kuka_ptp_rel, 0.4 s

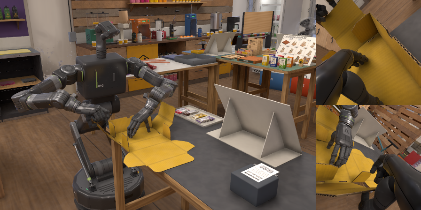R joints 69 62 -53 96 109 -46 -36, 571 -227 113, 26 35 -90, 53 72 44, 28, tips 16 17 107, 16 77 108, 6 44 74, -10 40 66, -21 39 60. L joints 80 16 -66 69 93 -71 -46, 560 -25 15, 2 -3 -100, 2 100 -3, 96, tips 15 11 123, 21 -104 125, 4 -104 125, -12 -105 122, -28 -102 104. Torso joints 187. Base. Camera 1794 -678 643, -80 50 -32, 53 84 -2

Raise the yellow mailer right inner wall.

R: PTP_REL {A1 9.63, A2 -7.32, A3 -5.78, A4 3.18, A5 -14.15, A6 -7.04, A7 19.09}
R: GRIP(27.0)
L: GRIP(85.2)
